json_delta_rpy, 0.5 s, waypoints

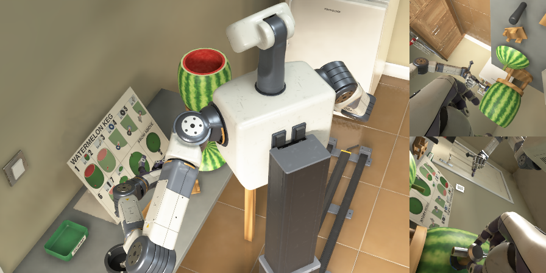R 525 -177 197, 71 70 1, -66 66 35, 12, tips 13 28 123, 16 66 125, 6 45 63, -10 43 56, -22 42 51. L 296 279 273, 95 -31 -1, 27 84 47, 32, tips 15 -14 124, 15 -79 125, 6 -44 74, -10 -41 65, -22 -39 60. Base. Camera -912 581 1593, 66 -27 -70, -42 -91 -5

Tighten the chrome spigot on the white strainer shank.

{"right": {"position": {"x": -0.4, "y": -0.3, "z": -1.4}, "rotation": {"roll": 0.3, "pitch": 0.4, "yaw": 0.0}, "grip": 0.24, "thumb": {"thumb_x": 0.7, "thumb_y": -9.5, "thumb_z": 0.2}, "index": {"index_x": 0.0, "index_y": 8.8, "index_z": 0.2}, "middle": {"middle_x": 0.0, "middle_y": -1.0, "middle_z": 3.0}, "ring": {"ring_x": 0.0, "ring_y": -1.0, "ring_z": 2.0}, "little": {"little_x": 0.7, "little_y": -0.9, "little_z": 0.3}}, "left": {"position": {"x": 0.1, "y": -0.7, "z": 0.3}, "grip": 0.34, "thumb": {"thumb_x": 0.1, "thumb_y": 0.2, "thumb_z": 0.0}, "index": {"index_x": 0.0, "index_y": -0.2, "index_z": 0.0}, "middle": {"middle_x": 0.0, "middle_y": 0.1, "middle_z": -0.3}, "ring": {"ring_x": 0.0, "ring_y": -0.2, "ring_z": -0.8}, "little": {"little_x": 0.2, "little_y": 0.0, "little_z": 0.0}}, "base": {"forward": 0.3, "left": -0.4, "turn_left": 0.0}}
